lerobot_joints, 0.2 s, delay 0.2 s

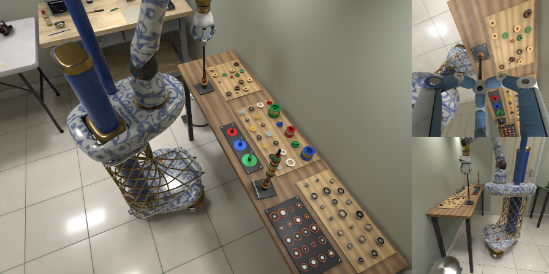R joints 58 18 78 119 -20 59 94, 409 63 1075, 0 1 -100, 43 -90 -1, 21, tips 0 -19 131, 16 9 131, -16 9 131. Torso joints 587. Base. Camera -251 -774 1760, 37 46 -81, 77 -63 -1
{"j1.pos": 58.1, "j2.pos": 17.8, "j3.pos": 77.6, "j4.pos": 119.0, "j5.pos": -19.8, "j6.pos": 58.6, "j7.pos": 93.7, "grip.pos": 15, "thumb_x.pos": 0.0, "thumb_y.pos": -19.0, "thumb_z.pos": 131.2, "index_x.pos": 16.1, "index_y.pos": 9.3, "index_z.pos": 131.3, "middle_x.pos": -16.0, "middle_y.pos": 8.9, "middle_z.pos": 130.9, "t1.pos": 586.7, "forward.pos": 0.0, "left.pos": 0.0, "turn_left.pos": 0.0}

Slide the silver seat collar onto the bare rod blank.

{"j1.pos": 50.0, "j2.pos": 16.4, "j3.pos": 72.5, "j4.pos": 122.0, "j5.pos": -25.3, "j6.pos": 55.3, "j7.pos": 101.0, "grip.pos": 5, "thumb_x.pos": 0.0, "thumb_y.pos": -16.2, "thumb_z.pos": 129.8, "index_x.pos": 11.0, "index_y.pos": 5.6, "index_z.pos": 128.3, "middle_x.pos": -12.0, "middle_y.pos": 7.0, "middle_z.pos": 129.0, "t1.pos": 586.6, "forward.pos": 0.0, "left.pos": 0.0, "turn_left.pos": 0.0}
